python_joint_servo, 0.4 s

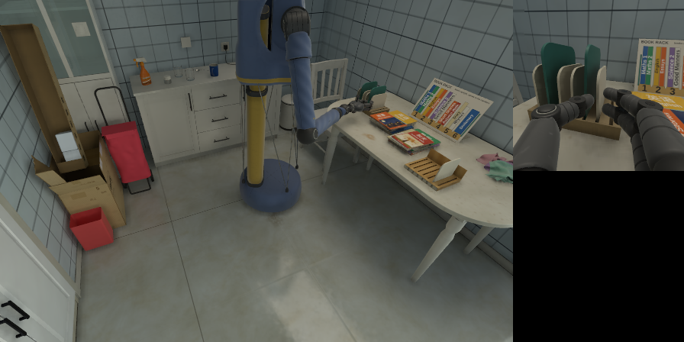R joints 9 28 -57 107 19 -10 111, 688 96 852, 80 59 -7, 59 -80 0, 14, tips 0 -19 177, 15 17 178, -15 17 178. Torso joints 817. Base. Camera -89 -1807 1754, -2 77 -64, 100 3 1
arm.servo_j([0.149, 0.486, -0.998, 1.862, 0.337, -0.167, 1.942])
arm.gripper.move(0.014)
arm.move_thumb(0.000, -0.019, 0.177)
arm.move_index(0.015, 0.017, 0.178)
arm.move_middle(-0.015, 0.017, 0.178)
torso.move(0.817)
base.move(0.000, 0.000, 0.000)

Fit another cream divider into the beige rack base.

arm.servo_j([0.154, 0.480, -0.998, 1.852, 0.334, -0.166, 1.943])
arm.move_index(0.015, 0.018, 0.178)
